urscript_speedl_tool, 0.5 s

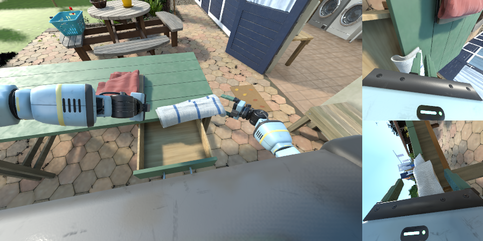R 248 544 508, -77 14 63, 12 99 -8, 105. L -168 449 396, 10 75 65, 10 -66 74, 11. Base. Head -10 55. Camera 1339, 0 82 57, 100 0 0

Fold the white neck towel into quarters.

speedl(in_tool([0.000, 0.000, 0.000, 0.00, 0.00, 0.00]), a=5) # right
rq_move(11) # right
speedl(in_tool([-0.106, 0.019, 0.119, 0.14, 0.06, -0.06]), a=5) # left
rq_move(240) # left
set_base([0.000, 0.000, 0.000])
set_head([0.00, 0.00])
